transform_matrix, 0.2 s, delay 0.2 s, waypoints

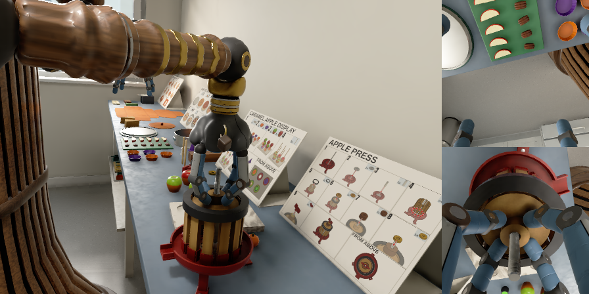R 535 -365 194, 0 0 -100, -65 76 0, 38, tips 0 -29 178, 28 0 179, 1 29 179, -29 0 179. L 217 601 287, 0 0 -100, 71 -71 0, 195, tips 0 110 179, 110 0 179, 0 -110 179, -110 0 179. Base. Camera 451 -978 479, 13 95 -28, 99 -11 9
right matrix: -0.761 -0.649 -0.002 0.535 -0.649 0.761 -0.001 -0.365 0.003 0.000 -1.000 0.194; gripper: 0.038; thumb: 0.000 -0.029 0.178; index: 0.028 0.000 0.179; middle: 0.001 0.029 0.179; ring: -0.029 0.000 0.179
left matrix: 0.708 0.706 0.004 0.217 0.706 -0.708 -0.001 0.601 0.002 0.003 -1.000 0.287; gripper: 0.195; thumb: 0.000 0.110 0.179; index: 0.110 0.000 0.179; middle: 0.000 -0.110 0.179; ring: -0.110 0.000 0.179
base: 0.000 0.000 0.000

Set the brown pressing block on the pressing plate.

right matrix: -0.760 -0.650 0.004 0.535 -0.650 0.760 0.002 -0.365 -0.004 -0.001 -1.000 0.244; gripper: 0.071; thumb: 0.000 -0.046 0.179; index: 0.046 0.000 0.179; middle: 0.001 0.046 0.179; ring: -0.045 0.000 0.178
left matrix: 0.718 0.696 0.005 0.217 0.696 -0.718 -0.001 0.600 0.003 0.004 -1.000 0.287
